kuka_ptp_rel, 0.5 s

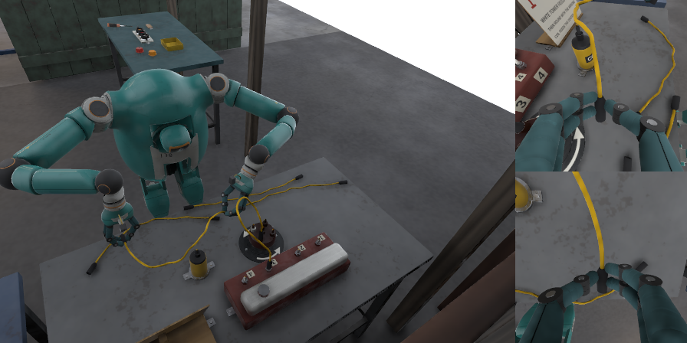R joints 65 73 -46 116 -98 97 -39, 432 -291 132, 8 -7 -99, 6 -100 7, 8, tips 0 -12 144, 12 13 146, -12 14 146. L joints 64 59 -52 111 -94 52 -109, 478 58 126, 21 -65 -73, -97 -24 -7, 9, tips 0 12 144, 12 -13 145, -12 -14 146. Torso joints 473. Base. Camera 1148 -280 1006, -61 42 -67, 51 86 6

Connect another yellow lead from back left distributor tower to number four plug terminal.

R: PTP_REL {A1 6.55, A2 -10.23, A3 -7.75, A4 13.43, A5 -19.56, A6 8.82, A7 43.15}
R: GRIP(0.0)
L: PTP_REL {A1 -11.03, A2 2.48, A3 7.86, A4 -0.73, A5 9.98, A6 -12.29, A7 -12.97}
L: GRIP(0.0)
SET_torso({t1 1.0})
